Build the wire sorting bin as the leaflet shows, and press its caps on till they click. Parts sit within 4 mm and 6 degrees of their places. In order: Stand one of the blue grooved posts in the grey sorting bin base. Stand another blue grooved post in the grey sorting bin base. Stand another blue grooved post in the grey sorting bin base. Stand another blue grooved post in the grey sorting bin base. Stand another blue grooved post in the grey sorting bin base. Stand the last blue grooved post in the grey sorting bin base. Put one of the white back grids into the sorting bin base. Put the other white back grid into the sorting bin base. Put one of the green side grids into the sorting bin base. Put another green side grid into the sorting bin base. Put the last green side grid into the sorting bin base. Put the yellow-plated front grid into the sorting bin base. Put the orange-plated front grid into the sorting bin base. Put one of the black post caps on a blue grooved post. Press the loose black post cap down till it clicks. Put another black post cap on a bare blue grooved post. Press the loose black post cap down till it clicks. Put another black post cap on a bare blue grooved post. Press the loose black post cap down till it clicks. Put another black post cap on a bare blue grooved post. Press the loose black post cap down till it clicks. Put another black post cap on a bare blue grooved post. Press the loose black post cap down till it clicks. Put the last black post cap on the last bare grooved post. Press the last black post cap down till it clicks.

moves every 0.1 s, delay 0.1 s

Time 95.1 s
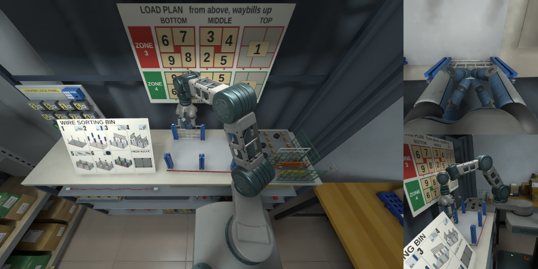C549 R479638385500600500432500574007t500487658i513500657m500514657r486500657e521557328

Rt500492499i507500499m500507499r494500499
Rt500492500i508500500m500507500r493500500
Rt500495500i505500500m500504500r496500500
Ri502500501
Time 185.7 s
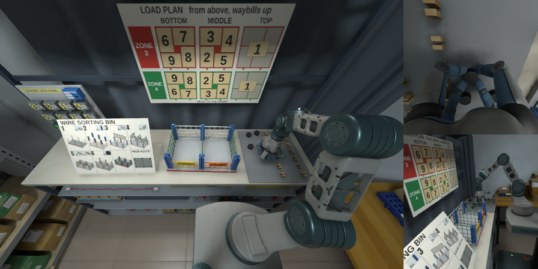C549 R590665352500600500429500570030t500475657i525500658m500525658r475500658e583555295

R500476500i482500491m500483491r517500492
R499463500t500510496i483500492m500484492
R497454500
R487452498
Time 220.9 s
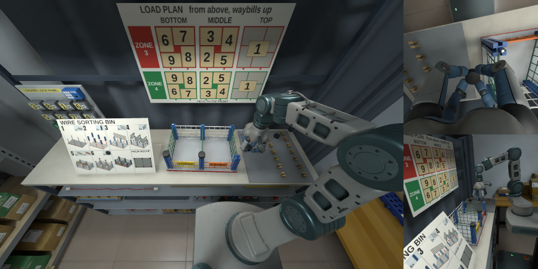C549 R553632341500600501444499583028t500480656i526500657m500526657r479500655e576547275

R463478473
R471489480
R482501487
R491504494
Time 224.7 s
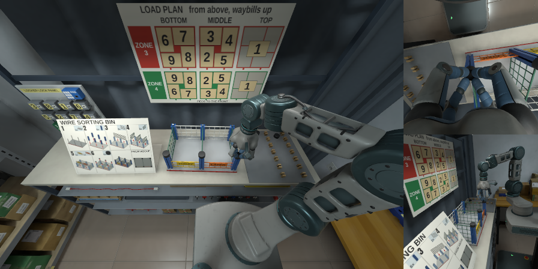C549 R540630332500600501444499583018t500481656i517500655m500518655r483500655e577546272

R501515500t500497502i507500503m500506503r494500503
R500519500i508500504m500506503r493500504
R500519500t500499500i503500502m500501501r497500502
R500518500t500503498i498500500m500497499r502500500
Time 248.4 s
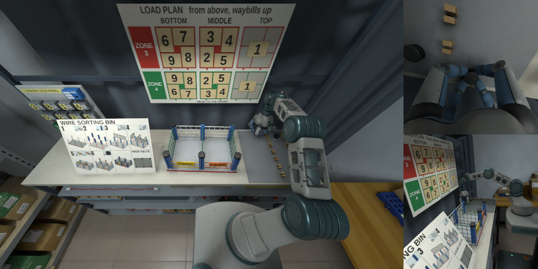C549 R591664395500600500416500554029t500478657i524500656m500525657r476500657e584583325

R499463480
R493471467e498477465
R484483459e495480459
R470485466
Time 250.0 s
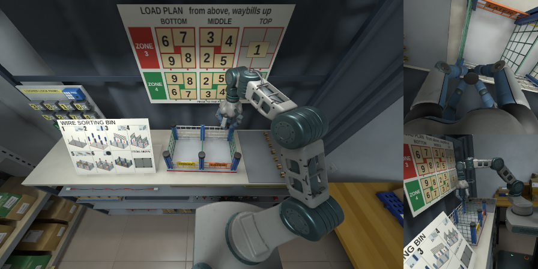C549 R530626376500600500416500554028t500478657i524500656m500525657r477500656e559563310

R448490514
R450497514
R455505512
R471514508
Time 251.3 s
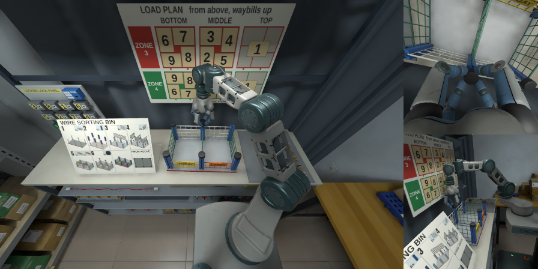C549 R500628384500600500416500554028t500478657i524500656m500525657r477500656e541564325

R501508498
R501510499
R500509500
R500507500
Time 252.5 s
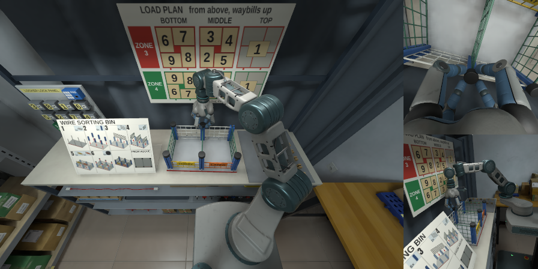C549 R500633383500600500416500554035t500474657i527500656m500528657r474500657e541565325

R499488500i501500501m500500501
R499491500t500498501i502500501r498500501
hold
hold
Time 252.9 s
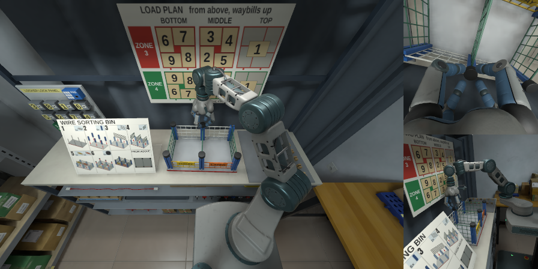C549 R500629384500600501416500554038t500471657i528500657m500528658r472500657e541564324

Rt500505500i496500500m500494500r505500500
hold
Rt500506500i495500500m500494500r505500500
Rt500504500i495500500r504500500
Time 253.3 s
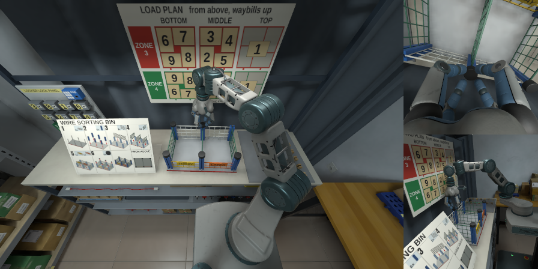C549 R500630384500600501416500554028t500476658i525500657m500523658r476500657e541564324

R500499500t500504498i495500498m500494497r505500498
R500499500500500501500t500501500i498500500m500499500r502500500
R500501500
R501506500m500502501
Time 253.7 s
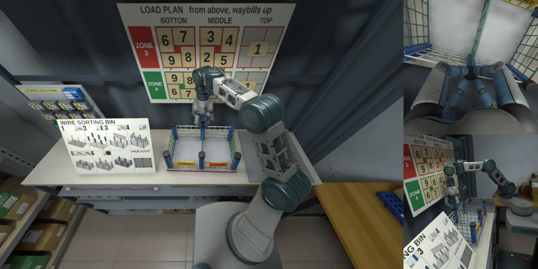C549 R500629384499600501416499554022t500479657i521500657m500520657r479500657e541564324

R500511500
R500515500
R500519500
R500518500
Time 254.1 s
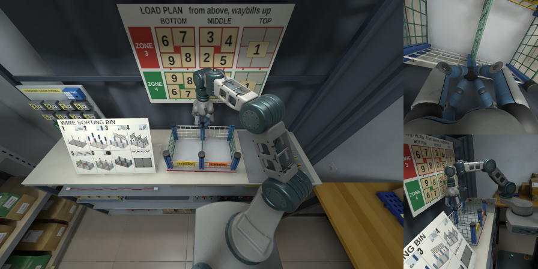C549 R500631384499600502416498554023t500479657i521500657m500521657r478500657e542564325

R500516500i500500501
R500508500r501500500
R500499500t500501499i498500499m500498499r502500499
R500498500t500501500i499500500m500499500r501500500
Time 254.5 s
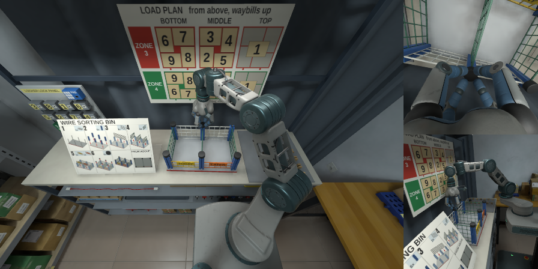C549 R500631384499600501416499554024t500478657i521500657m500522657r478500657e542564324

Rt500499500i501500500m500501500r499500500
Rt500496500i504500500m500504500r496500500
Rt500494500i506500500m500506500r494500500
Rt500494500i506500500m500506500r494500500
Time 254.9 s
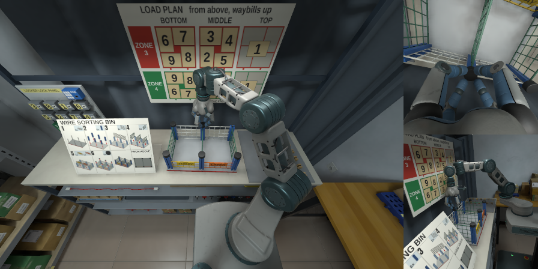C549 R500630384499600501416499554030t500475657i524500657m500524657r475500657e542564324

hold
hold
R500501500
R500506500i501500500
R500511500
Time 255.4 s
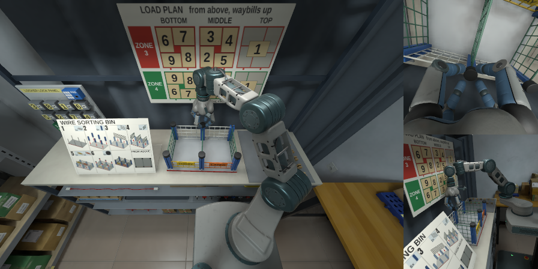C549 R500630384499600501416499554038t500471657i528500657m500528657r471500657e542564324

R500509500
hold
R500500500
Rt500504500i496500500m500496500r505500500
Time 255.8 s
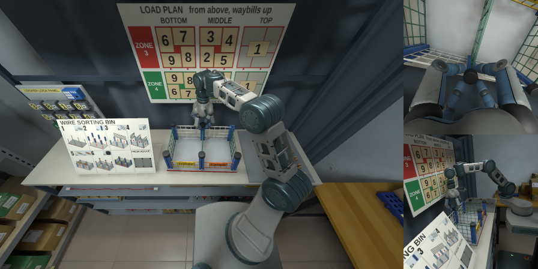C549 R500633384499600501416499554038t500471657i529500657m500528657r471500657e542564324

hold
Rt500504500i496500500
Rt500504500i496500500m500496500r504500500
Rt500502499i496500498m500496498r505500498
Rt500505497i492500496m500492496r509500495
Rt500507496i489500495m500489495r512500494
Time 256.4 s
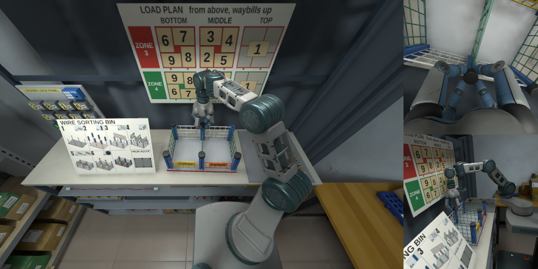C549 R500633384499600501416499554031t500475658i525500657m500525657r475500658e542564324

R500499500i489500495m500489495r512500494
R500497500t500507497i489500495m500488495r513500495
Rt500508497i487500494m500487494r514500494
Rt500509496i485500493m500485493r516500493
Rt500510496i484500493m500484493r517500492
hold
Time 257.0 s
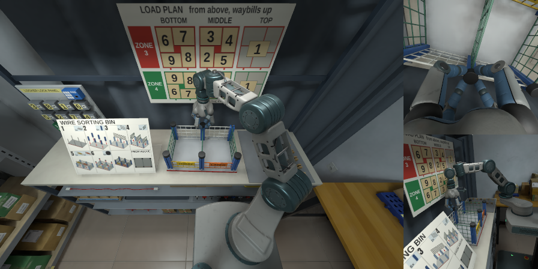C549 R500634384499600500416499554028t500476656i524500656m500524656r476500657e542564324

Rt500508497i488500495m500488495r513500495
Rt500502499i496500498m500496498r504500498
Rt500499500i501500500m500501500r499500500
Rt500497500i503500500m500503500r497500500
Rt500497500i504500500m500504500r497500500
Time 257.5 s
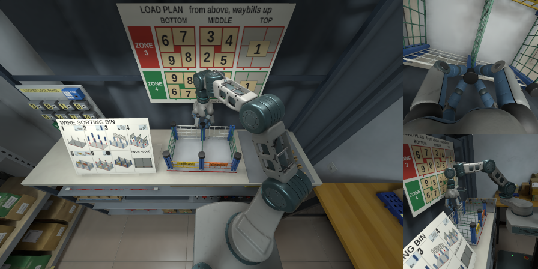C549 R500633384499600501416499554031t500475657i525500657m500525657r475500657e542564324

hold
Rt500498500r497500500
Rt500498500i502500500m500502500
R501498500r498500500
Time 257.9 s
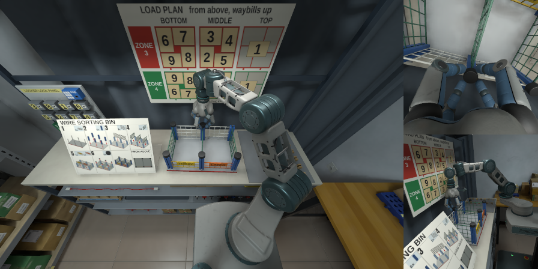C549 R500633384499600501416499554038t500471657i529500657m500529657r471500657e542564324

R502488499t500498500r498500500
R507479499m500501500
R525482496500498500500
R544492494500496500500e528494485
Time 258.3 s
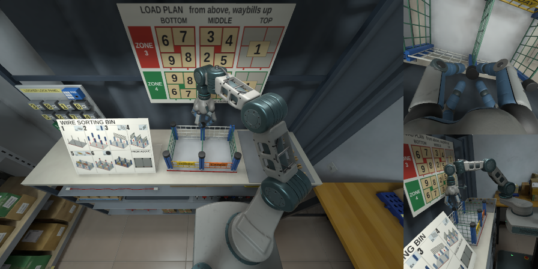C549 R502627383499600501416499554041t500470657i530500657m500530657r470500657e543563323

R556499492500495500500i501500500
R558502492500494499500
R556503493500494499500
R557503493499495500500
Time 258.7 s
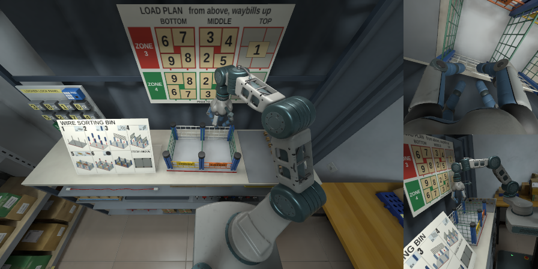C549 R525627380500600501412499547041t500469657i530500657m500530657r470500657e555560315

R558504494499495500500
R558505496500495499500
R557506499500495499500
R557507500500495500500e522502494
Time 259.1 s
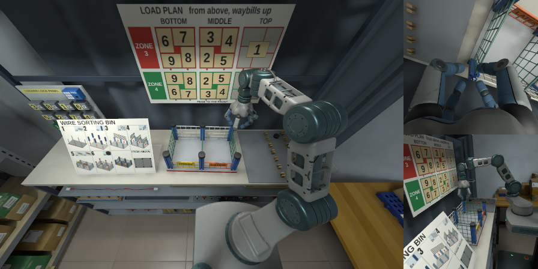C549 R552629378500600501408500539041t500469657i531500657m500530657r469500657e569557307

R557509502500495500500e521505498
R556509504500495500500e521507499
R556510507500495499500
R556512509500496499500
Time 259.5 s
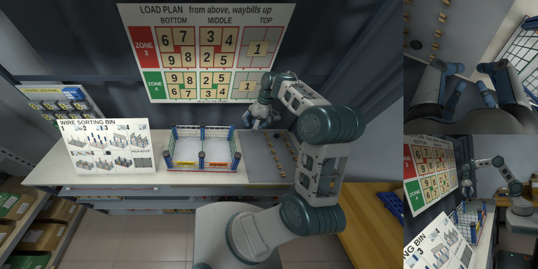C549 R576633379499600500405499532042t500469657i531500657m500530657r469500657e578559307

R555514511500496499500
R554514512500495500500
R554514512500495500500
R554514513500495499500
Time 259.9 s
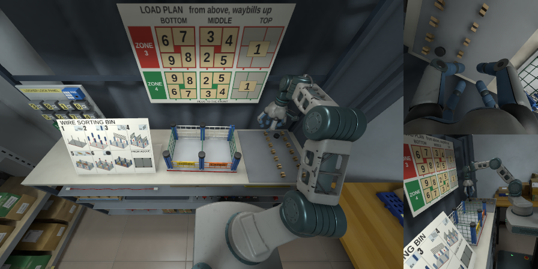C549 R597638383499600500403499526042t500469657i531500657m500530657r469500657e585563311

R552514513501495499500e522521517
R548514512501496499500e521522516
R536516508
R520517505501498499500
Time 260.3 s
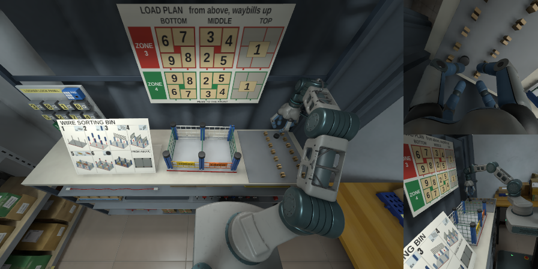C549 R618644387499600500402500520042t500469657i531500657m500530657r469500657e594571319

R506511503
R501503501500500500500
hold
hold
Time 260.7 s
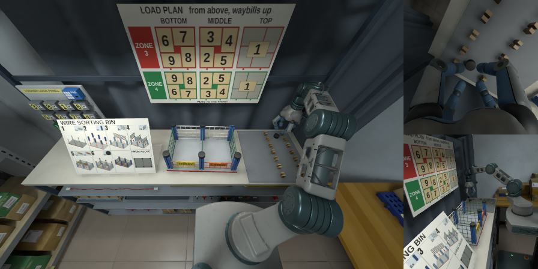C549 R622648388500600500402500518042t500469657i531500657m500530657r469500657e597575321

R500500500
hold
hold
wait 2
R500510500
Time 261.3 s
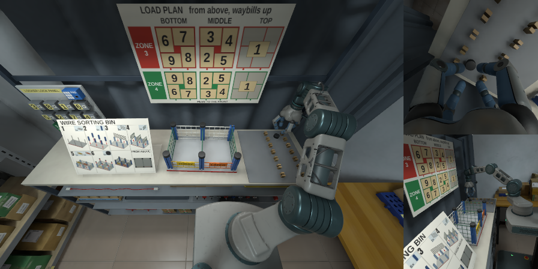C549 R622648388500600500402500518042t500469657i531500657m500530657r469500657e597575321

R500522501500501500500
R499531501
R499534501
R499529500
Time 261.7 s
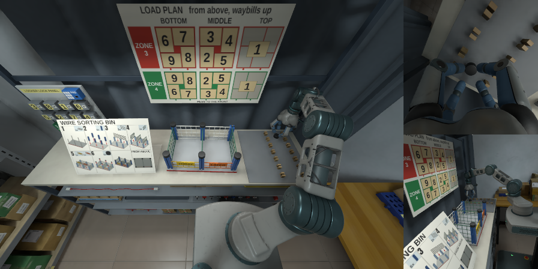C549 R622660388500600500402500519042t500469657i531500657m500530657r469500657e598578323

R500520500t500504500i496500500m500496500r505500500
R500510500
R500503500501499499500
Rt500504500i496500500m500496500r505500500
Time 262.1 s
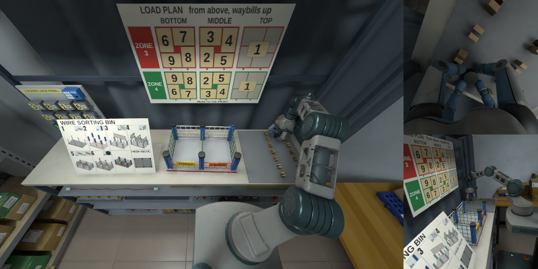C549 R622665389500600500402500519035t500473657i528500657m500527657r473500657e598580324

R500500500i496500500
Rt500504500m500496500
Rt500501500i497500499m500497499r504500499
R500498500t500505497i490500495m500490495r510500495
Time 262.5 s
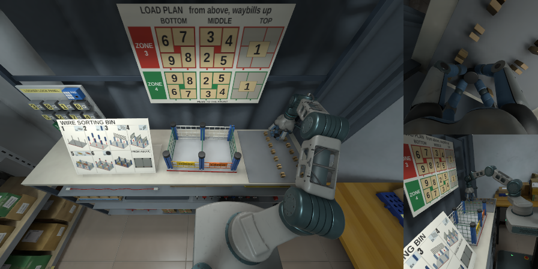C549 R622665389500600500402500518031t500475657i526500658m500525658r476500658e598580323

R499489500t500510495i484500492m500484492r517500491
R495477499t500511495i483500492m500483492r518500491
R479471498e490488492
R462472496
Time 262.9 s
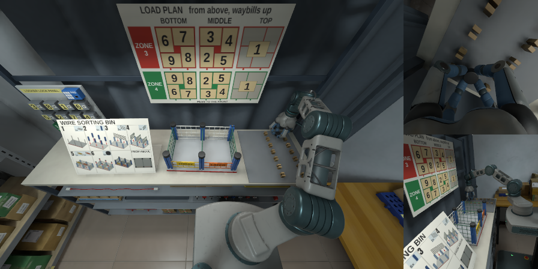C549 R618658388500600501402500519028t500476656i524500656m500523656r477500657e595576321

R452475495
R449477495
R448478495499500501500
R448478495
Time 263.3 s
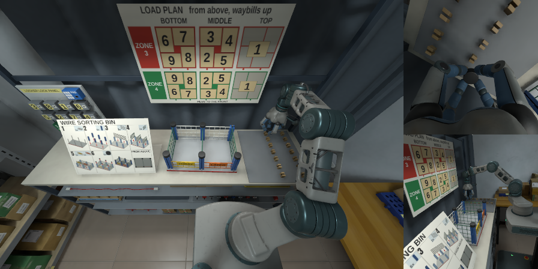C549 R597647386501600501402500519028t500476656i524500656m500523656r477500657e586568316

R448478495
R448478495
R448478496
R448478496e481495495
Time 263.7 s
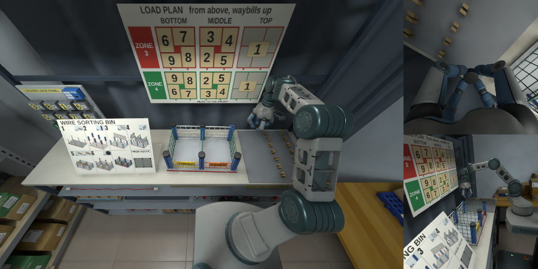C549 R578639385500600500402500519028t500476656i524500656m500523656r477500657e579563314

R448478495
R449478495
R450479496
R453482496
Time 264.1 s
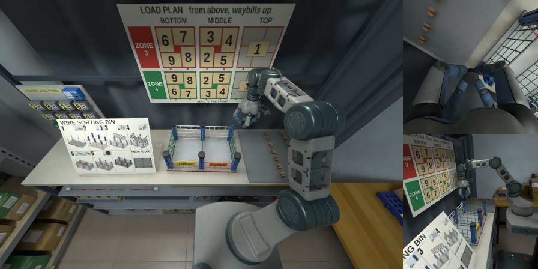C549 R556630383500600500402500519028t500476656i524500656m500523656r477500657e570560312

R465492496
R478502498
R490505499
hold
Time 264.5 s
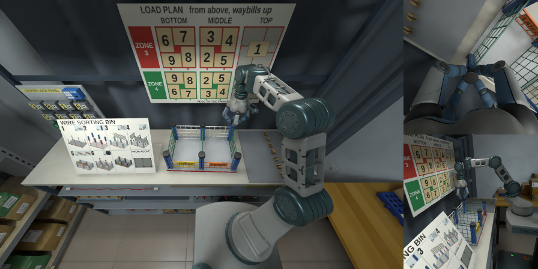C549 R543627382500600500402500519028t500476656i524500656m500523656r477500657e564559313

hold
hold
hold
hold
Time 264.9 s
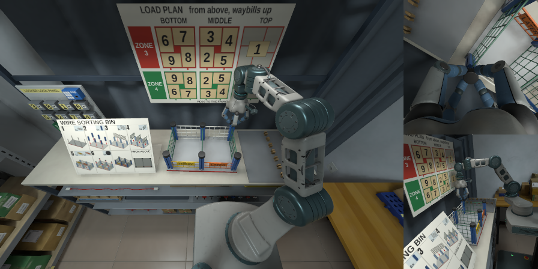C549 R542627382500600500402500518028t500476656i524500656m500523656r477500657e564559313

hold
R501505501
R501510501
R501511500
R500509500
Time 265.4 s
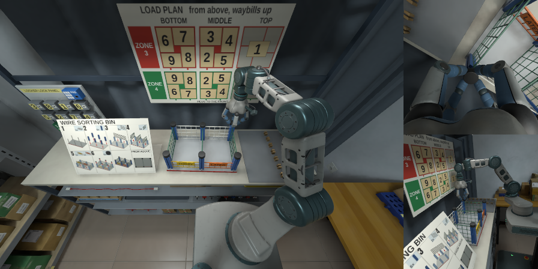C549 R543630382500600500402500519028t500476656i524500656m500523656r477500657e564559313

R500507500
R500506500t500507497i488500495m500488495r513500495
R500504500t500502499i496500498m500496498r504500498
Rt500499500i501500500m500501500r499500500
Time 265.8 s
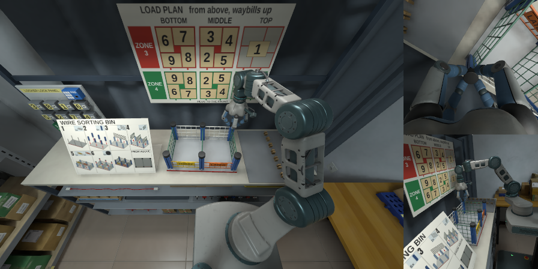C549 R543633382500600500402500518028t500476656i524500656m500523656r477500657e564560314

Rt500497500i503500500m500503500r497500500
Rm500502500
hold
R500499500
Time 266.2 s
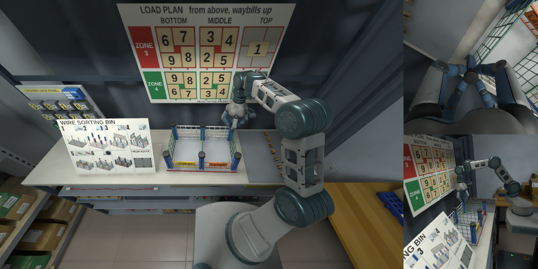C549 R543633382500600500402500519034t500473656i527500657m500526657r474500657e564560314

R500493500
R500488500t500502501i497500501m500497501r504500500
R500490499
Rt500503501i497500501m500496501
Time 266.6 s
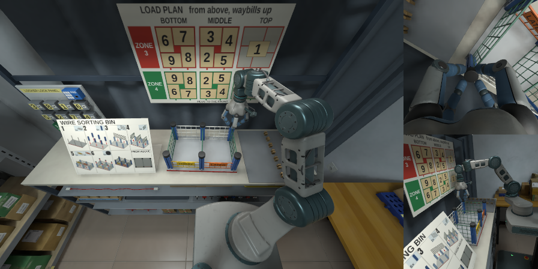C549 R543630382500600500402500519032t500474657i526500657m500525657r475500657e564559313

Rm500499500r499500500
Rt500504499i494500498m500494498r505500498
Rt500503500i497500500m500498500r501500501
Rt500504498i493500497m500493497r506500498
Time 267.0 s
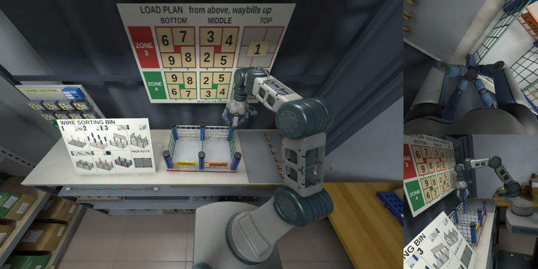C549 R543630382500600500402500518027t500477657i523500657m500523657r477500657e564559313

Rt500503498i494500497m500493497r505500498
R500501501t500500501i501500501m500501501r499500501
R500506500t500497501i503500501m500502501r498500501
R500512500t500501500i498500500m500498499r502500499
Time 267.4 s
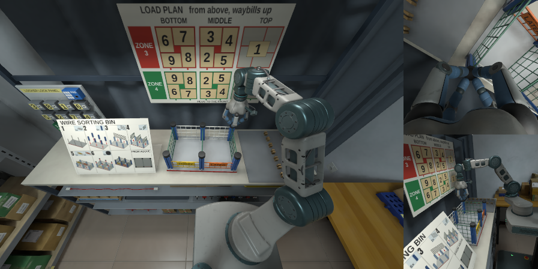C549 R543630382500600500402500518019t500480657i518500656m500518656r481500656e564559313

R500517500t500503498i496500498m500496498r506500497
R501521500i496500499r505500498
R501521501
R501519501
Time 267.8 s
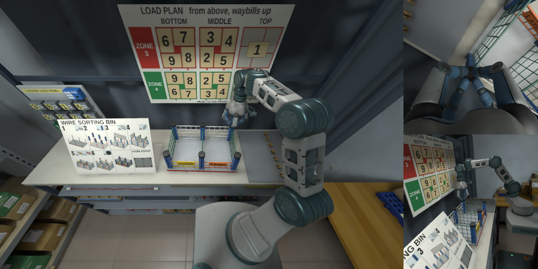C549 R542631383499600501402499519019t500480656i518500654m500518655r482500656e564559314

R501511501
R501502501i497500501m500497500r503500499
R501501500t500501500i499500500m500499500r501500500
Rt500498500i501500499m500501500r499500500
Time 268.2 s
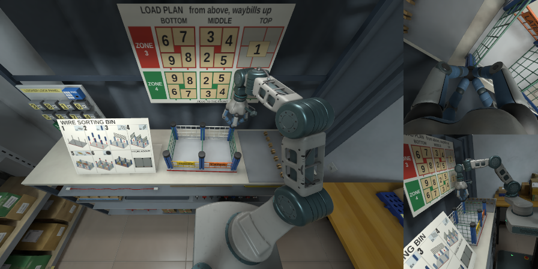C549 R543630382499600500402499518018t500481656i518500655m500517655r482500656e564559314

R501502500t500495500i504500499m500504499r496500500
Rt500494501i505500500m500505500r494500501
Ri503500500m500505500
Rt500498500m500504501r496500500
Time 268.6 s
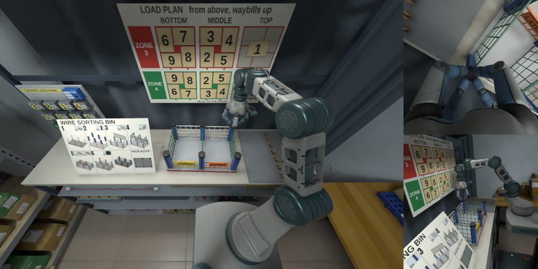C549 R543630382500600500402500519023t500477656i520500654m500519654r480500655e564559313

Rm500503501
R500501500
R500506500e501505499
R500511500
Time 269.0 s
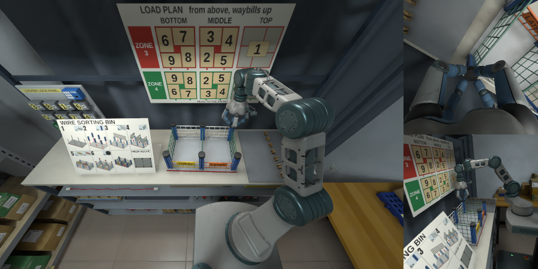C549 R543631382500600500402500518029t500475656i521500654m500523655r476500656e564559313

R500510500
Rt500501502i509500504m500506503r496500502
hold
Rt500502502
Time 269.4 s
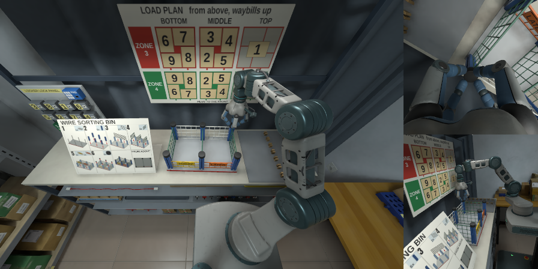C549 R543632382499600500402499518030t500475656i521500653m500524655r475500656e564560314

Rt500502499i500500501m500497499r503500499
Rt500505497i492500498m500491497r510500497
Rt500506496i489500496m500489496r512500496
Rt500507497i490500496m500489496r510500496
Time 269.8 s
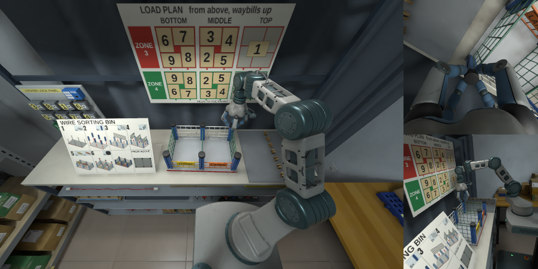C549 R543634382500600500402500519029t500477657i525500656m500525656r476500656e564561314

Rt500507497i490500496m500489496r510500496
Rt500508497i489500495m500488495r511500495
R500498500i488500495m500486494r512500494
R500497500t500509496i487500494r513500494
Rt500510496i486500494m500484493r514500494
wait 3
Rt500505498i493500497m500492497r507500497
Rt500500499i500500499m500500499r500500499
Rt500498500i502500500m500502500r498500500
Rt500496500i504500500m500504500r496500500
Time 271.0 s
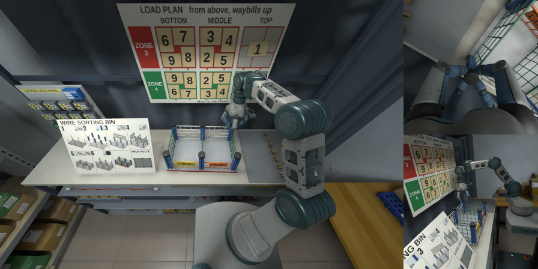C549 R543634382500600500402500519029t500477657i525500656m500525657r477500656e564560314

hold
hold
Rt500497500r498500500
Ri501500501r497500501
